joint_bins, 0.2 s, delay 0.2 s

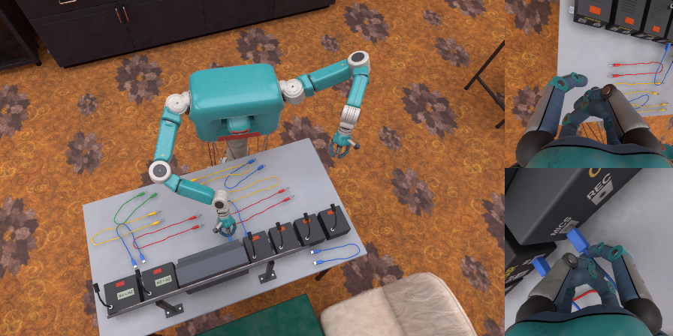R joints 70 36 -82 88 -132 61 66, 570 -118 33, 50 8 -86, -84 -20 -51, 0, tips 0 16 97, 8 0 122, 0 -15 76, -7 0 121. L joints 82 118 -72 129 -71 63 6, 361 414 293, 38 -17 -91, 82 -38 42, 0, tips 0 -15 98, 12 0 123, 0 15 77, -12 0 123. Torso joints 498. Base. Camera 1071 -109 1659, -46 9 -88, 16 99 1

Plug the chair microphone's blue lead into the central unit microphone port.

129 125 129 121 131 126 123 0 128 128 128 128 128 128 128 128 128 128 128 128 128 128 128 128 128 128 128 0 128 128 128 128 128 128 128 128 128 128 128 128 128 128 128 128
